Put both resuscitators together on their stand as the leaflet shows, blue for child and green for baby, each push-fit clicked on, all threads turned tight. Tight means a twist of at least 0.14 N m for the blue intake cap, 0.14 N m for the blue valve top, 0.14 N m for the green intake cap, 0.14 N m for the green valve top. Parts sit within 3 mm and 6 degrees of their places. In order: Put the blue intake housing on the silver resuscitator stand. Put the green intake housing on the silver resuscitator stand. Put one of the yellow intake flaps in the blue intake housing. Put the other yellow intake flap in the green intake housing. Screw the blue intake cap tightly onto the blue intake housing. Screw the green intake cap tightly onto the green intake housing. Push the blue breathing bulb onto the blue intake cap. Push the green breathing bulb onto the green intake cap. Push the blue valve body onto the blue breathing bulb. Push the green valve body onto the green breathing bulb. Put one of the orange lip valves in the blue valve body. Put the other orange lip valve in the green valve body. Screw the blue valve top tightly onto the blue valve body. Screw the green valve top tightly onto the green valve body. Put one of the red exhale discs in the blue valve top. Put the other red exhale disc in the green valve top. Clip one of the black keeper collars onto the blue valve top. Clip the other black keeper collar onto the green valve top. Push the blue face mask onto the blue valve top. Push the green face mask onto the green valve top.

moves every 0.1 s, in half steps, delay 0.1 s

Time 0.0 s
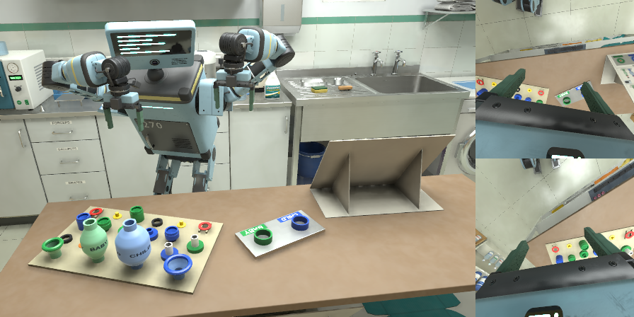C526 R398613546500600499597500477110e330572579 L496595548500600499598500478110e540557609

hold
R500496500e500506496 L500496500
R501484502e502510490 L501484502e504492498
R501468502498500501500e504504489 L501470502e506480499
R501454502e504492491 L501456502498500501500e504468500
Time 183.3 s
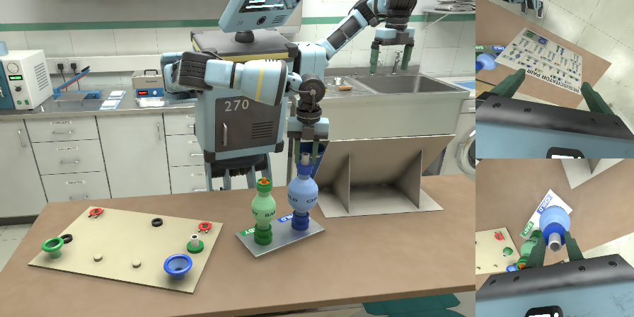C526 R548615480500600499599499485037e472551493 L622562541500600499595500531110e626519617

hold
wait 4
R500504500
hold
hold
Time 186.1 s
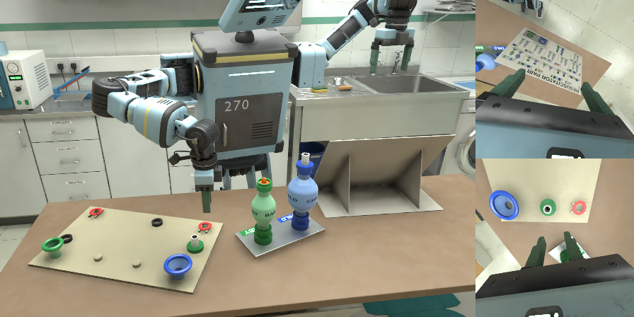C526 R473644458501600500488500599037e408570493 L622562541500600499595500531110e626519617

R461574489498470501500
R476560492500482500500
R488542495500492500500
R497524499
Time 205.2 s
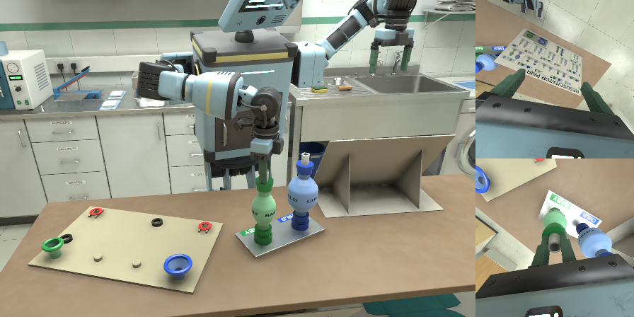C526 R518620464500600499555501583021e445556486 L622562542500600500595500531110e626519617

R496538502500618500500e500504500
R497538499502618499500e502502499
R497538499503618501500e504502498
R497538499503618501500e504502498
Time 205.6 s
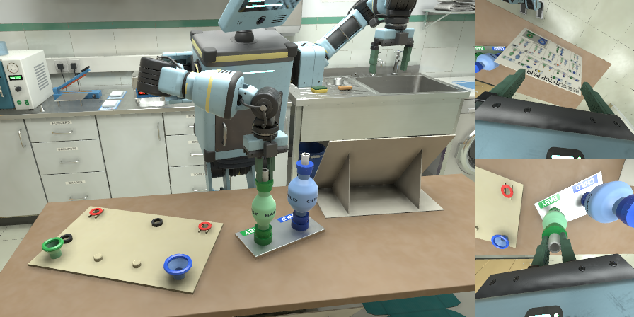C526 R517620464500600499599500511021e446553487 L622562542500600499595500531110e626519617

R498538501500614500500e502502499
R500502496500496500500 L502502495
hold
hold
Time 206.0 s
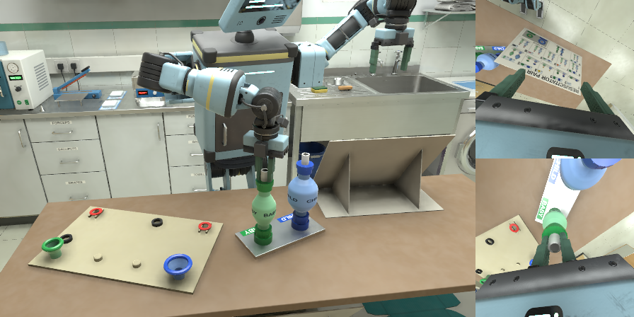C526 R518620463500600499597500477021e446553487 L622563541500600500595500531110e627520617

hold
hold
R502502499498500501515 L500502500
R502500499500500500500
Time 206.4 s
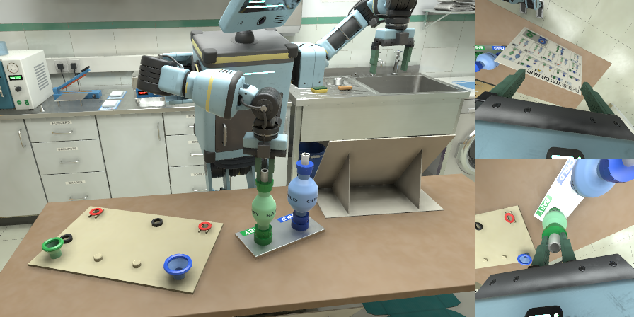C526 R518620463500600499598500481023e446553487 L622562541500600499595500531110e626519617

R500498500
R500498500
hold
hold
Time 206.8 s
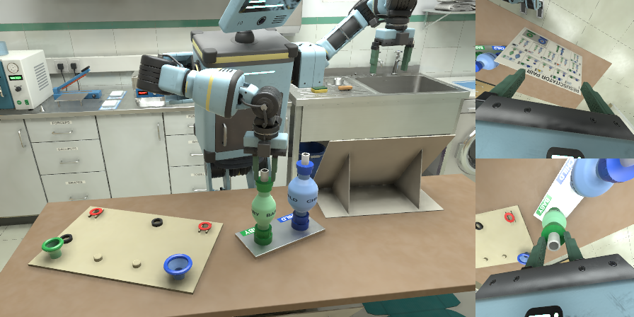C526 R518619463500600499598500481036e446552487 L622562541500600499595500531110e626519617

hold
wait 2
R500506500
hold
hold
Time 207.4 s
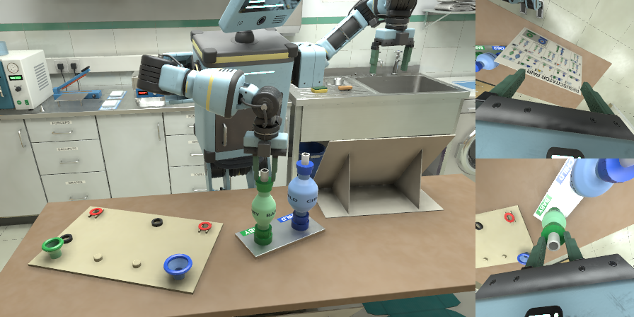C526 R518619463500600499598500481036e446552487 L622562541500600499595500531110e626519617

hold
R498478501
R496454502e497472508
R485438505
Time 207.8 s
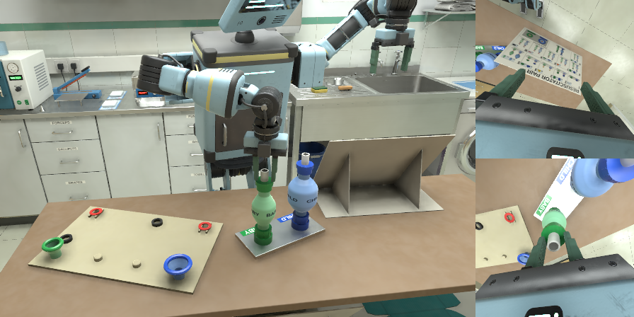C526 R518616463500600499598500481036e445550488 L622562541500600499595500531110e626519617

R468442512
R442464518
R417494526500500500522
R405534530e404508510
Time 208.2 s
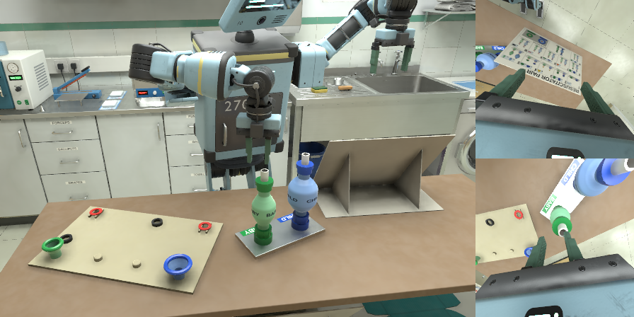C526 R509606466500600499598500481038e433545490 L622562541500600499595500531110e626519617

R404568533e407524511
R412592531e420538509
R424600527e433544509
R434610524e445550507
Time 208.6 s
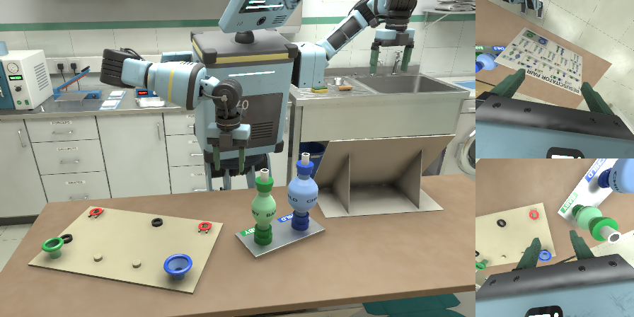C526 R489621473500600499598499481058e415552493 L622562541500600499595500531110e627519617

R439612522e454552507
R445614519e465552506
R453618517e475554504
R465604511e488548499
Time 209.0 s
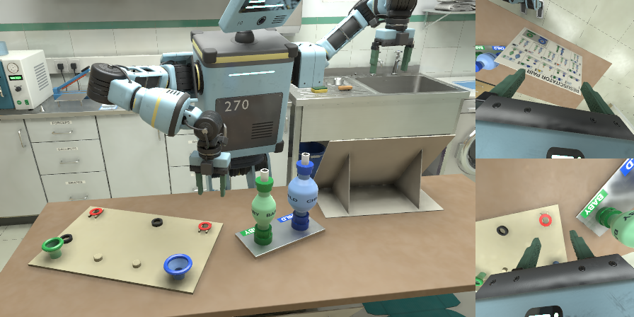C526 R477646478500600499598500481058e407564494 L622562541500600499595500531110e626519617

R477590507
R487570505
R495548503500500500500
R498526501
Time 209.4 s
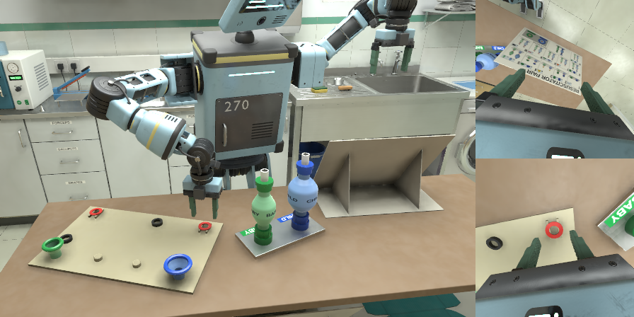C526 R472663479500600499598500481058e407572493 L622562541500600499595500531110e626519617

R500512500
R500504500
R500502500
R500502500
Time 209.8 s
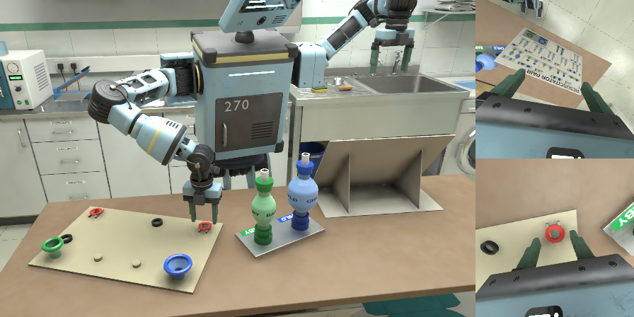C526 R472666479500600500598500481058e407572493 L622562541500600499595500531110e626519617

hold
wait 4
R500498500
R500496500
hold
